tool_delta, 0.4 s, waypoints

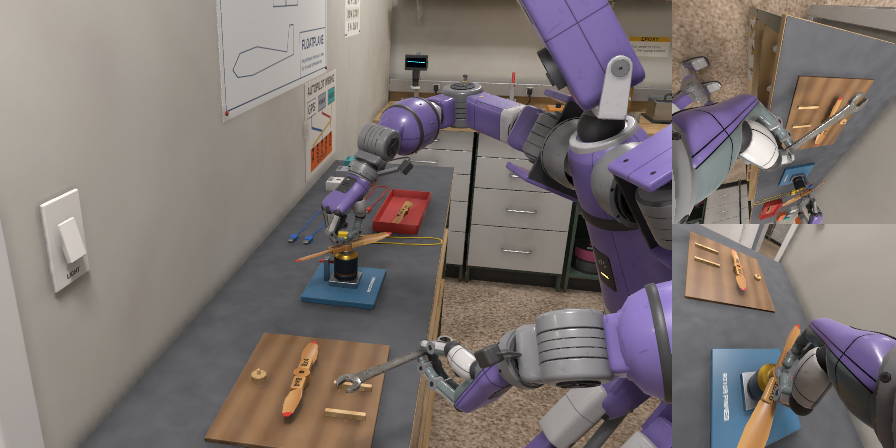R 22 480 1179, 0 100 1, -76 1 -65, 2, tips 17 35 106, 18 58 108, 7 45 63, -10 43 55. L 123 433 692, -53 0 85, 0 -100 0, 0, tips 16 -40 124, 24 -54 125, 6 -53 124, -10 -38 58. Base. Camera 583, 0 35 94, 100 -1 0

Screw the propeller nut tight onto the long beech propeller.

R499498500499500584498t501506497i501493497m500499501r500499501 L500500500500500500500t502475489i497512495m499511494r500500500 B500500500
